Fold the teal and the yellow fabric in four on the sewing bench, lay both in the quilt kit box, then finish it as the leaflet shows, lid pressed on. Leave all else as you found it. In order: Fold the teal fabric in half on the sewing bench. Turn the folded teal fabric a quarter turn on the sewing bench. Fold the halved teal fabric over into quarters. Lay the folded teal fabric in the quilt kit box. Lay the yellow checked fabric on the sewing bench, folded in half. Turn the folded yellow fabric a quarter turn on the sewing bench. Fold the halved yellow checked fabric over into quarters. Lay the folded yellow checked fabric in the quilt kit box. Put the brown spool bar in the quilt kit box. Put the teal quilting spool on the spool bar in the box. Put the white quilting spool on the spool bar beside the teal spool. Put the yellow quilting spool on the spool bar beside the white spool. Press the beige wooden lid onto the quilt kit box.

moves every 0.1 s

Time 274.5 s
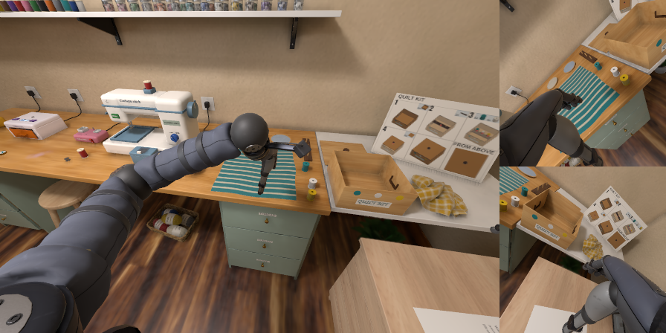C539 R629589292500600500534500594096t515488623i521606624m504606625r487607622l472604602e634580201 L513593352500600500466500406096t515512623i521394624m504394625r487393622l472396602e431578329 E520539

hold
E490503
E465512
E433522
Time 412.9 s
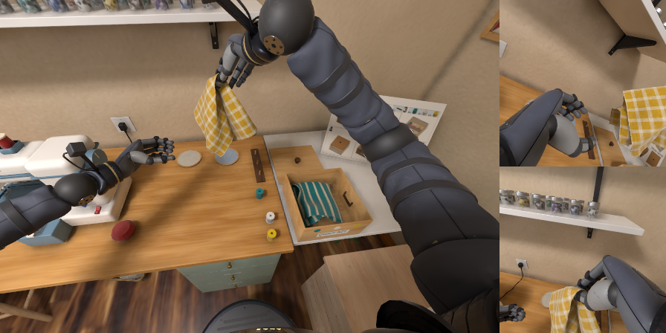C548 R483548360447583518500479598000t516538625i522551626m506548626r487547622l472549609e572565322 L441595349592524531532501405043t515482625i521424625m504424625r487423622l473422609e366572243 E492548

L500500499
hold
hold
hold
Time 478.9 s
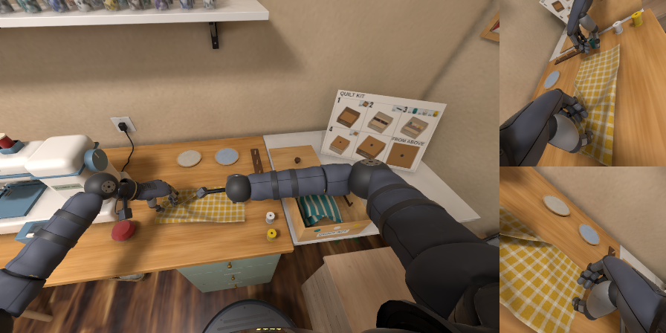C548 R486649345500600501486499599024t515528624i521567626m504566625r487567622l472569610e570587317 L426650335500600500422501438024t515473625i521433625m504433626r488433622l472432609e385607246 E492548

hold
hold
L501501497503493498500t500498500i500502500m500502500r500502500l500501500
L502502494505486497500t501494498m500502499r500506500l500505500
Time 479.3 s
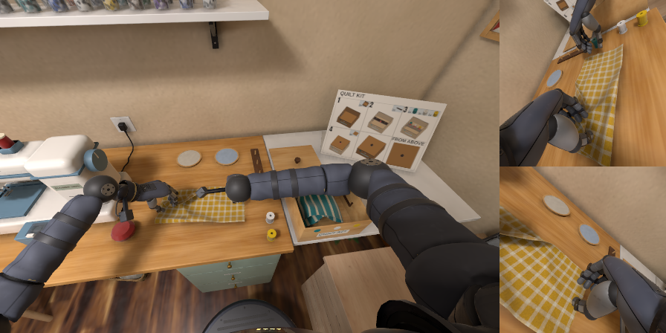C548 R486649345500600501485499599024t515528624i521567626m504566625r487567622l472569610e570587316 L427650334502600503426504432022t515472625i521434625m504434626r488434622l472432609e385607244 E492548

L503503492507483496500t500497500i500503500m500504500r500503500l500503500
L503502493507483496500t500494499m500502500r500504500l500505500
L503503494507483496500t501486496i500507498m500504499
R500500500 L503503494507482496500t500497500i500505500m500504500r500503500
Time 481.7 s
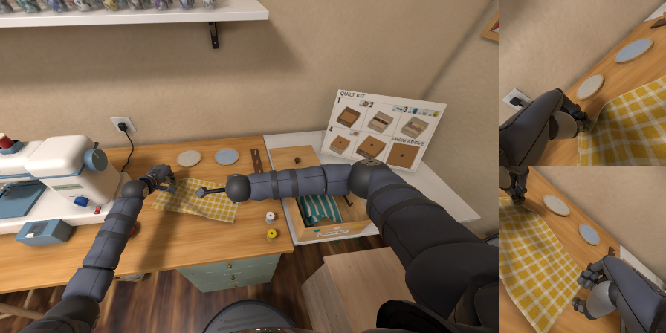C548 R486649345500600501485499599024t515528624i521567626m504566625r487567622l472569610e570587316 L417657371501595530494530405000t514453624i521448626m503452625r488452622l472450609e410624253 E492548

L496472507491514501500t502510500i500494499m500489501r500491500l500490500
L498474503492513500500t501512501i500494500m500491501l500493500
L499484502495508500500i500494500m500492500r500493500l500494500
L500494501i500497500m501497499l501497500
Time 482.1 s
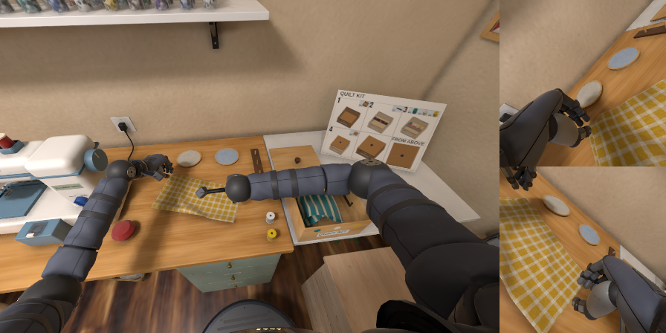C548 R486649345500600501485499599024t515528624i521567626m504566625r487567622l472569610e570587317 L417648372504598520480520404007t515464625i521441626m503442625r488443622l472441609e402615261 E492548

hold
L500499499500500500500
Ll500499500
R499500500 L501501498500501500500t500503500i500498500m500498500r500497500l500497500
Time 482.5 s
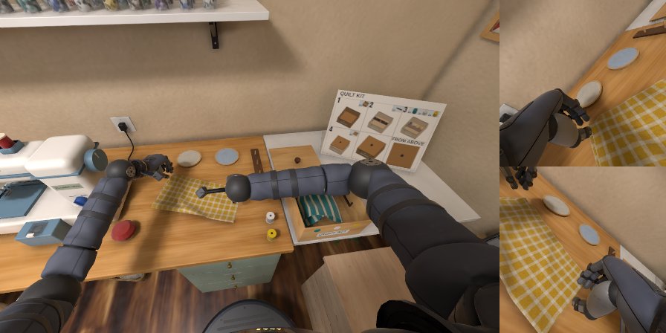C548 R486649345500600501485499599024t515528624i521567626m504566625r487567622l472569610e570587317 L417648372504598520480520404008t515465625i521441625m504441625r488442622l473440609e402615261 E492548

R495504501500505500500 L501505492497507501500
R491507502500511500500 L501508483494513503500t500504500i500497500m500497500r500496500l500497500
R487509503500514500500e474508500 L501510479492516503500t501503500i500497500m500497500r500497500l500497500
R487509503500515500500 L501512478492517503500t501503500i500497500m500497500r500497500l500497500
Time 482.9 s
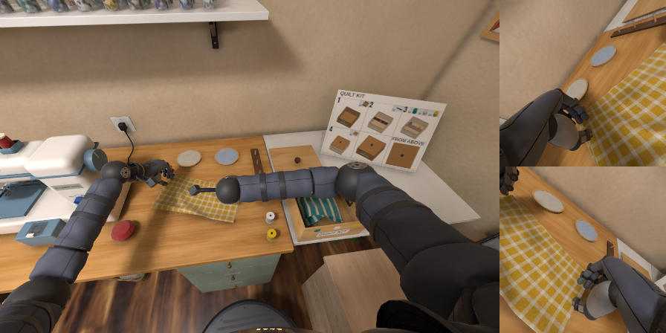C548 R482652347500600501501499600024t515528624i521567626m504566625r487567622l472569610e564589316 L417652365503599511462511408016t515469625i521438625m504438625r488437622l473435609e398613260 E492548

R488509503500515500500 L502512478492518503500t500504500i500496500m500496500r500496500l500496500
R490511503500514500500 L502513480492517503500
R493516502500509499500 L501517486494511502500i500497500m500497500l500498500
R496520502 L500521491497504501500l500499500
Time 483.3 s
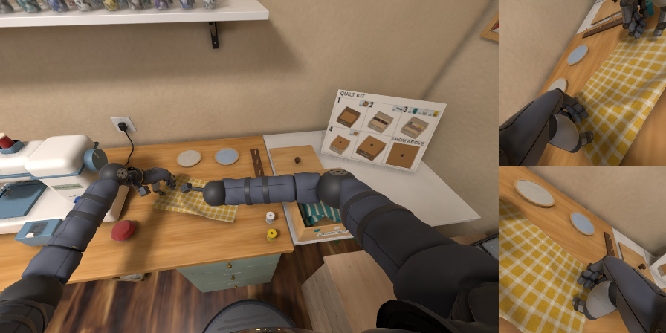C548 R478658348500600500518500598024t515528624i521567626m504566625r487567622l472569610e554593315 L417658357501600501444501417023t515472625i521434625m504434625r488434622l473432609e396611260 E492548

R500519505501497500500 L502519489499497501500
R503513510501491501500 L504513482500492500500
R505506516500486500500e512492504 L506507471500487500500t501501500
R506506521500482499500e514489506 L508507464499484500500i500501500
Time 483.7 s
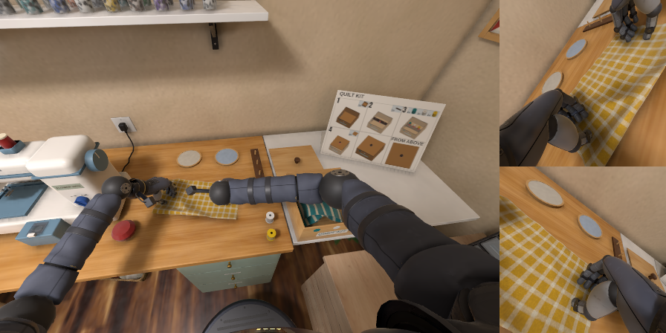C548 R478662353500600501503499600025t516526624i521566625m504566625r487567622l472569610e555594315 L419662349500600502456501410021t513470624i521433625m504433625r488433622l473432609e394615252 E492548

R504506525500481500500e514489506 L511507462499482500500t502504500
R502506525500480500500t499502500 L515507462499482500500t502505501
R500506524500480500500t499503500 L520507463498482500500t503505501
R498506521500481499500 L523507465498482500500i500502500
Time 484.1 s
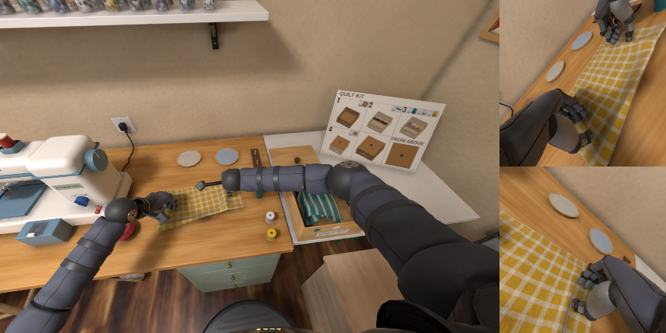C548 R478662362499600500474500597026t515525625i521566625m504566625r487567622l472569610e559589318 L426662334500600502480502402023t515471624i521433625m504433625r488433622l473432609e395619236 E492548

R495506520501481500500t499504500 L526507468498482500500t503505501
R493506518501481500500 L529507470499483500500e532521473
R493506516501482500500 L531507473499483500500
R492506514501482500500t501505499 L533507476498483499500i500501500
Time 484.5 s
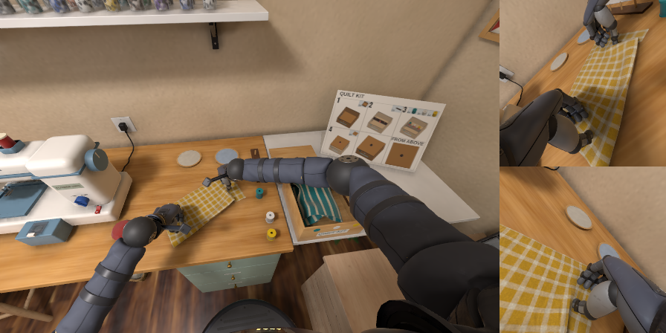C548 R475661369500600500450500587026t514525625i521566625m504566625r487567622l472569610e558586319 L438662322499600502505502400023t515472624i521434625m504433625r488433622l473432609e407627225 E492548

R490506512500482500500 L536507479498484499500t502505502
R489506510500483500500t501506499 L537507481499484500500t502505502
R489506507501483500500e488495502 L539507483499484500500t501500500i500502499r500506500l500505500
R489506504501483501500e488496501 L540507486498484500500t501495499i500505499m500502500l500506500e539509496
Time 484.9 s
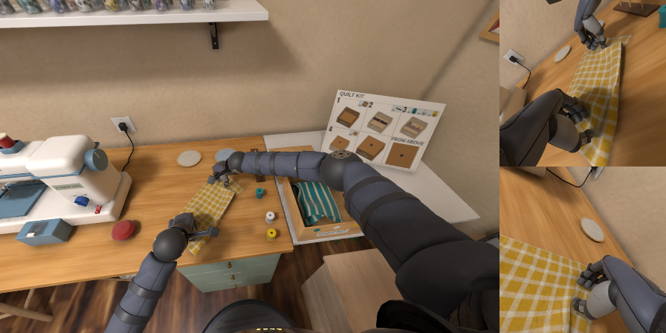C548 R471662372500600500432500573023t514528624i521565625m504566625r487567622l472569610e553583320 L451662316500600502525502403021t514470624i521434625m504433625r488435622l473433609e425634220 E492548

R488506502500483501500 L541507490499484500500t501497499i500504499e527506506
R487505500500483500500t502503500 L540506492499485500500t501500500e520504513
R487505498501483500500 L540505494499485500500i500501500r500501500l500501500e520504518
R488502497500485501500t503502500 L538502495499486500500t500504501e525503518
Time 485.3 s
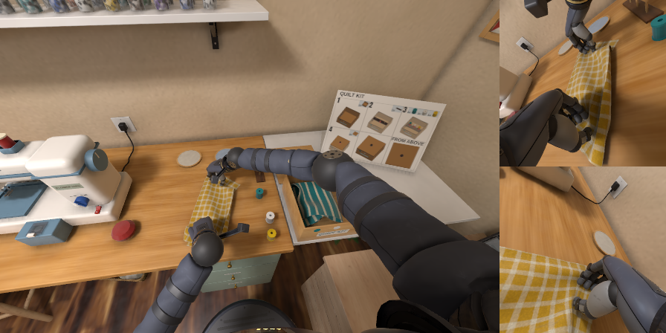C548 R466662372500600501415499553022t514529624i521566625m504566625r487567622l472569610e549583320 L469662312499600502548502412015t516467623i520436625m504436625r488439622l473438609e435636225 E492548

R494489497500490501500 L525489497499491499500m500499500e521502513
R499475496t503500500i499503500m500502500r500501500l500502500 L508476498499498499500i500501500e510500509
R509470487501502502500t501497500i500502500 L493474497502505500500t500503501i500499501r500498500l500498500e491499502
R518478474502505502500t499494500i500503500m500503500r500503500l500503500 L485482494504511501500t500505501i500495501m500497501r500493500l500493500
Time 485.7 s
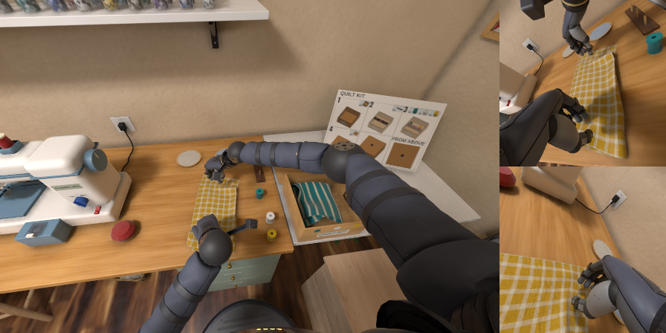C548 R466654368498600501413498549024t517529624i521568625m504568625r487568622l472570610e554578321 L472654310499600502549502413019t515470624i521437625m504435625r488439622l473438609e439636227 E492548

R526486465502506503500 L480491492505516501500t500506501i500494501m500495501r500491500l500491500
R528489461502506504500t499495500i500503500m500503500r500504500l500503500 L477495492505518501500i500495500m500496500l500493500
R529492460502507505500m500503500 L476498491506519501500t500505500i500495500m500496500r500494500l500494500
R528491460502507505500t499496500i500503500m500504500r500503500l500504500 L476498491506518502500t500502500i500498500m500498500r500497500l500497500
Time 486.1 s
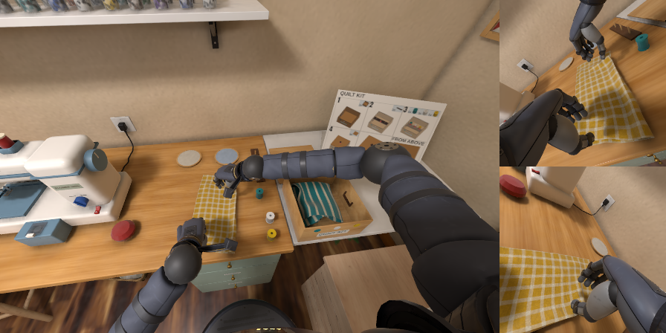C548 R478648353493600506418491556033t515523624i521571625m504571625r487572622l472573610e575576319 L463652307499600510526510404031t515476625i521430626m504430625r488430622l472428609e420632220 E492548

R528492460502507504500i500503500r500503500 L479499490506518502500t500504500i500496500m500496500r500495500l500495500
R526493460503507504500t500496500i500503500m500503500r500503500l500504500 L482500490506518501500r500497500l500497500
R522498458503508504500t500497500i500503500m500503500r500503500e531520477 L487501488507518500500t500505500i500496500m500496500r500496500l500496500
R518502455504508504500t500496500i500503500m500503500r500503500l500503500e524524475 L491502488507516500500t500503500
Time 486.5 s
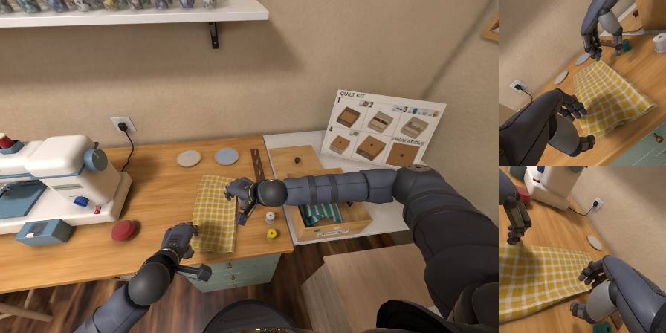C548 R489646334487598512427482566042t515519624i521575626m504575625r487576622l472578610e592585310 L455651302501598520497520402040t515481625i521426626m504425625r488425622l472423609e399621212 E492548

R512508450506510506500t500496500i500504500m500504500r500504500l500503500e517535470 L495504488508513500500t500505500i500496500m500496500r500496500l500496500
R507513446508512507500l500503500e509545465 L499505488510511499500t500503500
R503516444509513508500t500496500i500504500m500504500r500504500l500504500e500549462 L503505487511510498500t500505500i500495500m500495500r500495500l500495500
R499516446510512507500i500503500m500503500r500503500e493548461 L505505487510509498500t500503500i500497500m500497500r500497500l500497500
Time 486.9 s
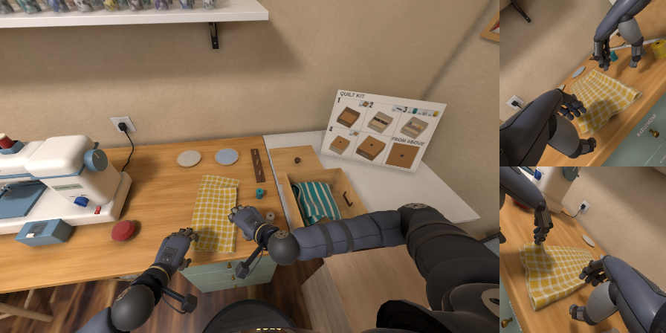C548 R492651312480594526442467574051t515514624i521580626m504580625r487580622l472583610e596602296 L455653298507594534481534408050t515486625i521421626m504420625r487420622l472418610e390612203 E492548

R498515453509511506500t500497500i500503500m500503500r500503500l500503500e490541464 L505505489509508498500t500504500i500496500m500496500r500496500l500496500
R498512463507509505500e490531470 L505505491507506498500m500498500
R499508479 L503503495504504499500
R500503493501501501500 L502501498
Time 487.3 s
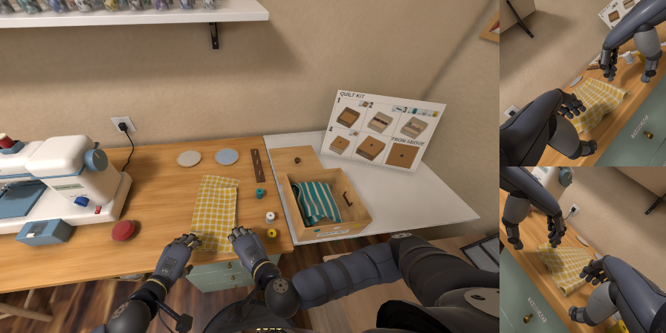C548 R492654300478591536452458577055t515512624i521582625m504582625r487582622l472585610e593615284 L457655295512591541475542413055t515488625i521418626m504418625r487417622l472415610e391608197 E492548

hold
L500501501
R500501500 Lt500503500i500497500m500497500r500497500l500497500
R498502500 L498503501
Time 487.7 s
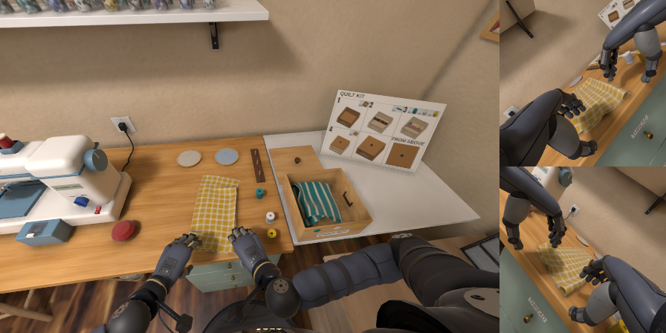C548 R492655300477591536452458577055t515512624i521582625m504582625r487582622l472585610e593615283 L457655295512591541475542413058t515490625i521416626m504417625r487416622l472413610e391608196 E492548

R497504500 L496505502t500504500i500496500m500496500r500497500l500497500
R496505500 L495507503499500500500t500504500i500496500m500496500r500496500l501498499
R496506499 L496507503t500504500i500496500m500496500r500496500l500497499
R496506499499500499500 L496507503t500505500i500495500m500495500r500495500l500496499
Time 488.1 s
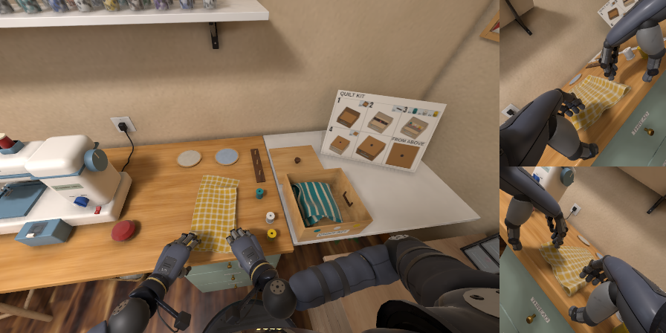C548 R490657299478591536452458577055t515512624i521582625m504582625r487582622l472585610e592616283 L456658296512591540475541412067t515494625i521412626m504412625r487411622l473411609e390608197 E492548

R496505499 L496506502t500505500i500496500m500495500r500496500l499494498
R496504500 L495506502t500505500i500495500m500495500r500495500l500494498
R497505500i500499500m500499500r500499500l500499500 L496507502499500500500t500505500i500495500m500495500r500495500l500496498
R497506500 L496507502t500505500i500495500m500495500r500495500l500496498
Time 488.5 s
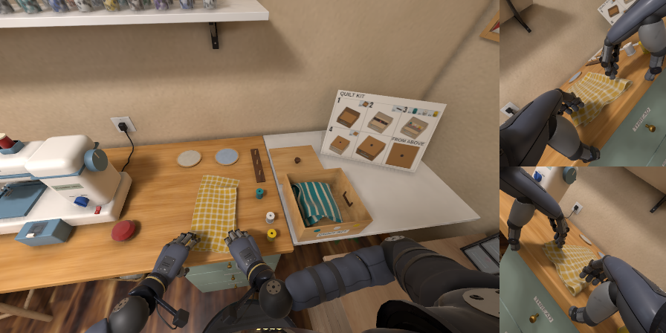C548 R489659299478591535452459577055t515512624i521582625m504582625r487582622l472584610e590617283 L454660297512591539475541412079t515500625i521406626m504406625r487406622l472406607e390609197 E492548

R497507499 L497508502e499501503
R498512500t500501500 L497513502e502503501
R499517500 L498517501501500500500t500499500i500502500m500501500r500501500l500498499
R499516499504500502500 L500515500505499499500t500494501i500502500m500502500r500505500l500501501
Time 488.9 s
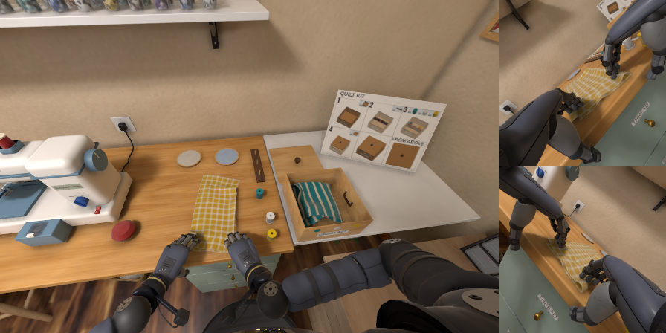C548 R488665299478591535452458577054t515513624i521581626m504581625r487581622l472584610e589618282 L453666297512591540475542413083t515503625i521404626m504404625r487404622l473405607e392610197 E492548

R500512497508500505500e500505492 L502511497509500497500t500498500m500503500r500502500
R501508495511500508500e501505491 L503508494513500496500t500501500i500499500m500501500r500504500l499501501
R502509494513500508500e500506488 L503508492515500496500t500491501i500505501m500503500
R501508494514500508500i500498500e498507487 L502508490515500496500t500498499i500504499m500505500r500503500l500502501
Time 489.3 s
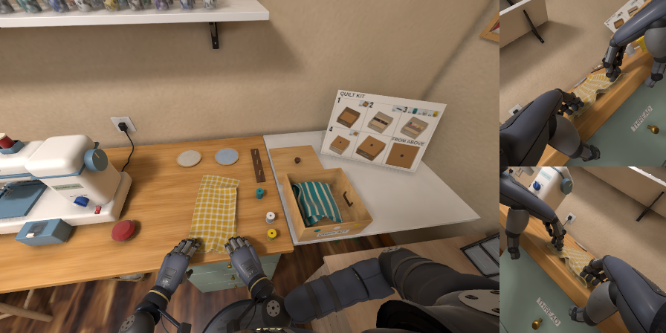C548 R488667298469580551457440568056t515513624i521583625m504583625r487581622l472584610e589621278 L454669296517581557478559423077t515497626i521405626m504405625r487408622l472408608e415616181 E492548

R501508494513500508500t500502500i500498500r500498500e496508489 L502508490515500496500t500498499i500505499m500505500r500504500l500502501e593510476
R501505496509500506500t500503500i500499500m500499500r500496500l500496500 L502505492511499497500t500501499i500503500m500505500r500504500l500502501e560505491
R500502497t501511499i500494500m500497500 L501501496505499499500t500497499i500507500m500505500r500504500l500504501e525501497
R499500498t500503500i500495500m500495500r500497500 L500499498t500496500m500505500r500504500l500504500
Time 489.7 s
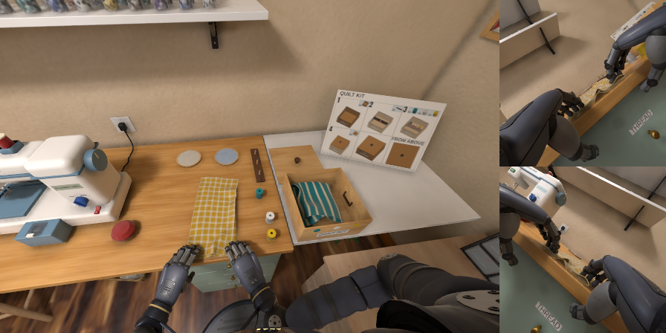C548 R487668297463572559462430561048t515519624i521583626m504582625r487578622l472580610e588623274 L455670293519572567480569431071t515495624i521409625m504409625r487412622l472412609e441618175 E492548

R499499498500500500500t500502500r500497500l500497500 L500498498t500495500i500507500m500507500r500504500l500504500
R500499498t500500501i500495500m500495500r500497500l500497500 L501498498t500495500i500507500m500505500r500504500l500504500
R500499498t500502500i500495500m500495500r500496500l500497500 L502498499t500495500i500507500m500506500r500505500l500504500
R499499499t500503500i500495500m500495500l500497500 L502498499t500495500i500506500r500505500l500504500
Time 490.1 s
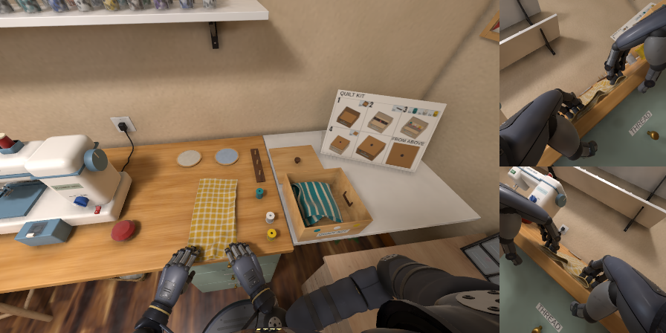C548 R487667296463572559462430561044t515520624i521579626m504578626r487574622l472577610e588623274 L455669293519572567480569431060t515489624i521414625m504414625r487418622l472418609e442617174 E492548

R499499499t500504500i500495500m500494500r500496500l500496500 L501497498t500496500i500508500m500506500r500505500l500504500
R500499498i500494500m500494500 L501497498t500496500i500506500m500510500r500505500l500504500
R500499498t500504500i500494500m501494500r500496500l501496500 L501497498t500495500i500507500m500506500r500505500l500505500
R500499498t500503500i500494500m501493499r500497500l501496500 L502498498m500505500r500506500l500505500
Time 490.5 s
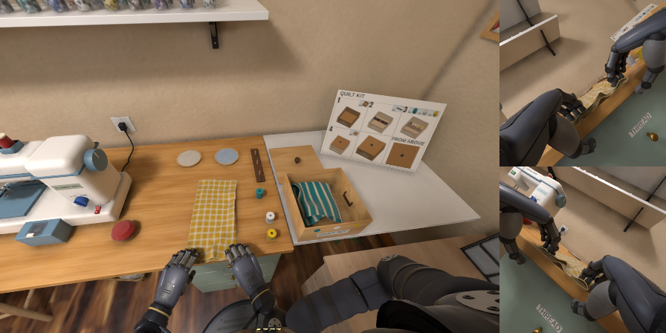C548 R487666295463571559462430561035t515524624i521574626m504574626r487570622l472572610e588623274 L456668291519572567480569431048t515484624i521421625m504421625r487424622l472423609e442616173 E492548

R499499498t500504500i500493500m500493499r500496500l500496500 L502498499t500495500i500506500m500507500r500506500l500505500
R499499498t500504500i500493499m500493499r500497500l500497500 L501498499i500510500m500505500r500506500l500504500
R500499498t500504500i500492499r500496500l500496500 L501498498t500495500i500506500m500507500r500505499l500505500
R500499498t499503500i500492500m500494500r500497500 L501498498i500505500r500505499l500505500
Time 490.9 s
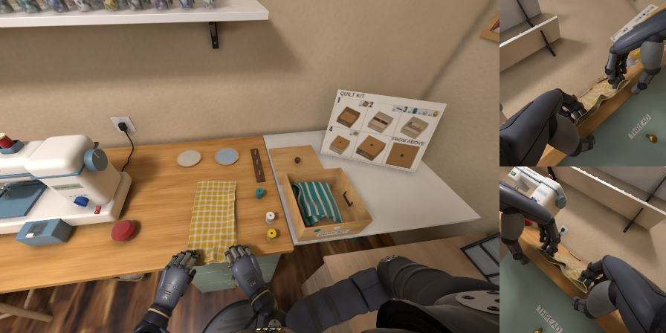C548 R487666295463571559462430561025t516529624i521569626m504569626r487565622l473567610e588623274 L456666291519572567480569431037t515479624i521427625m503426626r487431622l472429609e442616172 E492548

R500499498t499504500i500494500m500494500r500496500l500496499 L501498498t500495500i500507500m500507500r500505500l500505500
R499499498i500493500m500494500r500497500l500497499 L501498498t500494500i500505500r500505500l500504500
R499499498t500503499i500494499m500497499r500495500l500495500 L501497498i500507500m501506499r500505500l500505500
R499499498t501512496i500489497m500495498r500495500l500495500 L501498498t500496500i500506500m501507499r500504500l500505500
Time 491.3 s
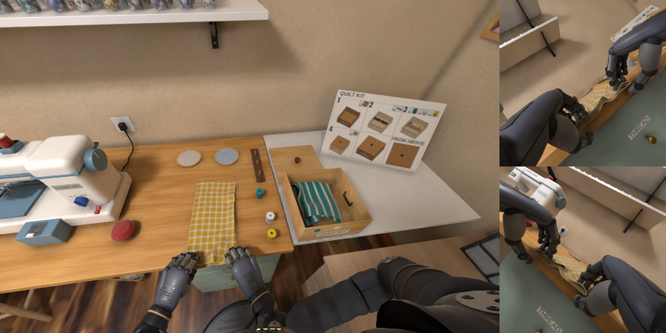C548 R486665294463572559462430561018t515532624i521565626m504565626r487561622l473563609e588623273 L457666290519572567480569431027t515474624i521431626m504431626r487436621l472434609e442615171 E492548

R500499499t500504500i500492499m500493499 L501497498t500494500i500507500m500508500r500505500l500505500
R500499499t500501501i500497499m500495500 L502497498i500507500m500505500r500505500l500504500
R500499498t500498502i499500500m500496501r500497500l500497500 L502498498t500496500i500507499m500506499r500505500l500504500
R500499498t500502501m500494500r500494500l500496500 L501498499t500496500i500508499m500507499r500505500l500506500
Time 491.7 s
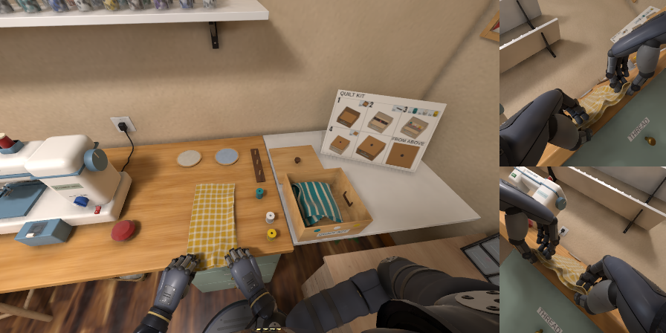C548 R486664293463572559462430561009t515536624i521561626m504560626r487556622l472558609e588623273 L457664289519572567480569431014t515468624i521439626m504439625r487443622l472441609e442614170 E492548

R499498499t500504500m500493499l500496500 L501498498t500496500i500508499r500505500l501506500
Rt500505500i501500500m500492499r500494500l500495500 Lt500495500m500505500r500505500l501506500
R500500500t500505500m500497499r500494500l500495500 Lt500495500i500506500m500506500r500505500l500506500
Rt500506500l500495500 L500500500t500494500i500507500r500505500l500505500
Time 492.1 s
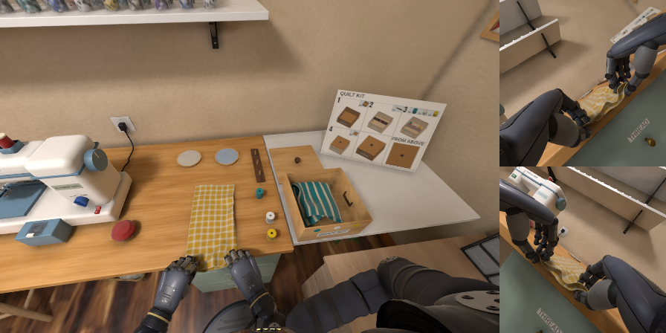C548 R486663293463572559462430561005t515539625i521561626m503557627r487550622l472553609e588624273 L458664289519572567480569431006t515465625i521444626m504443626r487448622l472447610e442613169 E492548

Rt500507499m501498498l500496500 Lt500493500i500508499r500505500
Rt500506499 Lt500492499m500502498
Rt500508497i499495499m501494498r501502499l500503500 Lt500490498i500507498m501505498
Lt501479492i499514495m501508496
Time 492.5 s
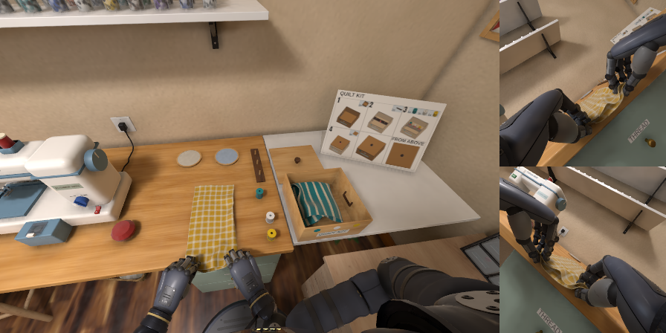C548 R486663293463572559462430561002t516543625i521562626m504558627r487550622l472551609e588624273 L458663289519572567480570431002t516463626i522447627m504444627r487451623l472451609e442613169 E492548

Ri499494498 Lt503468485i498520491m501512495
R500501500t500509496i500494498m500493497 Lt504463481i497523490m501513494
Rt501511496i500494498
Rt501512495i500493498
Rt501513495m501493497
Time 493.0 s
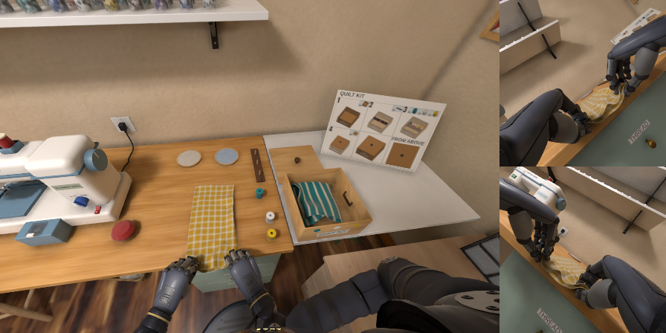C548 R486663293463572559462430561001t515542625i521560625m504557626r488551622l472553609e587624273 L458663289519572567480570431000t516461625i521447626m505445626r487452622l472451609e442613169 E492548

R500500501t501514494i499492497 L499503501i497524489m500512494
R500497501t501515494m501492497 L499500501
R500494501t501516494i499491497 L499496500
R500493500t502516493 L499494500
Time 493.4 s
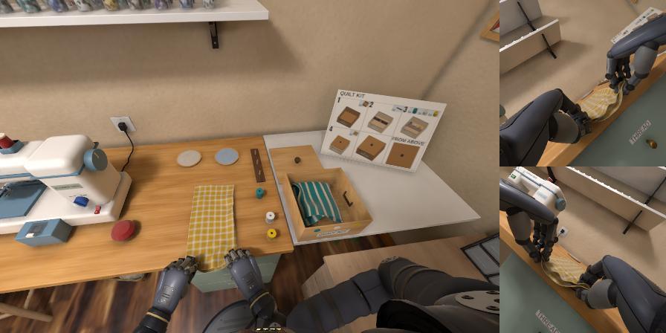C548 R486661293463572559462430561000t515544624i520560625m504557626r488551622l472553609e588623273 L458662288519572567480569431000t516461625i522447627m504446626r487453622l472451609e441613168 E492548

R500492500t502517493i500490497m500492497 L500493500
R501493500t502518492 L500493501
R500493502499500500500t502519492i500490496m500491496 L500492502499501500500
R499488506495499499500t502520491i499489496e503493509 L499488506495502500500e460497506
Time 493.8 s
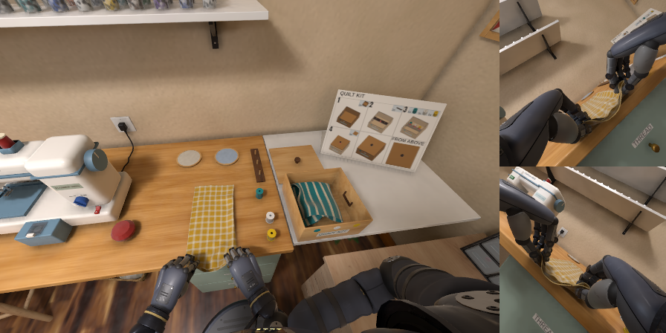C548 R486658293463573558462431562000t516545624i521560625m503556626r488551622l472553609e589623273 L458659289519573565480568430000t516461625i522447627m504446626r487453622l472451609e437612168 E492548

R499483510492498497500t502520491e505490514 L498482511492502500500e426495518
R498480512490498497500t502521490i499488496e506489516 L498478514491502500500e402490537
R497479514489498497500t502522490i500487496m501491496 L498477514489502499500e400484554
R498477516488498497500t503523489i500486495 L497478514487502499500e416480563
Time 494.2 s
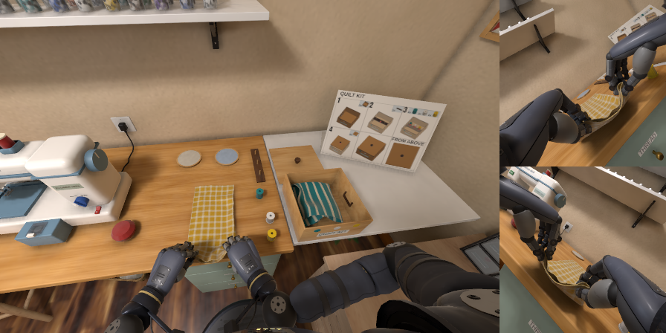C548 R485650298465582545457443570000t516546623i521560625m503555626r488551622l472553609e591619280 L458650294522582553478557421000t516461625i522447627m504446626r487453622l472451609e401608182 E492548

R498475518486497497500t503524488m501491495 L497477516485502500500e432478569
R498472521484497497500t502524487i499485494m501491495 L497474520483503500500e445476572
R497472525483497497500t502525487m501490495 L496474524482503500500e459476571
R496475528483497496500t503526486i498484493 L495476528482503499500
